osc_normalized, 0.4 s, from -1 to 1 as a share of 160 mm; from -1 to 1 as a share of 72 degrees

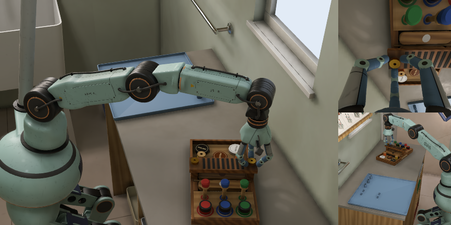R 536 -394 106, 0 -1 -100, -65 76 0, 30, tips 0 -23 146, 20 11 146, -20 12 147. Base. Camera -55 -1416 1189, 24 75 -61, 95 -30 0

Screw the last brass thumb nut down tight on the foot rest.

[-0.002, 0.001, 0.002, 0.001, 0.001, 0.019, 0.61, 0.000, 0.013, 0.000, -0.008, -0.002, 0.000, 0.015, -0.009, 0.000, 0.000, 0.000, 0.000]
